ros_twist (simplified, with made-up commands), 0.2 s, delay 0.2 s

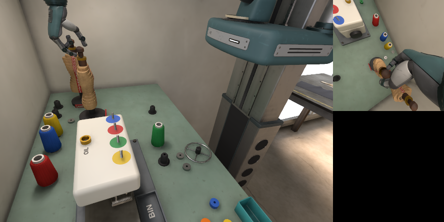R 586 -196 310, -53 -29 -80, 70 38 -60, 22, tips 15 21 124, 15 72 125, 6 43 74. Base. Camera 465 510 478, -27 -79 -54, -96 28 7

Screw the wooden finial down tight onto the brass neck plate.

twist: {linear: {x: -0.010, y: 0.003, z: -0.001}, angular: {x: 0.00, y: -0.01, z: 2.05}}
gripper: {position: 0.022}
thumb: {thumb_x: 0.000, thumb_y: 0.000, thumb_z: 0.000}
index: {index_x: 0.000, index_y: 0.000, index_z: 0.000}
middle: {middle_x: 0.000, middle_y: 0.000, middle_z: 0.000}
cmd_vel: {linear: {x: 0.000, y: 0.000}, angular: {z: 0.00}}
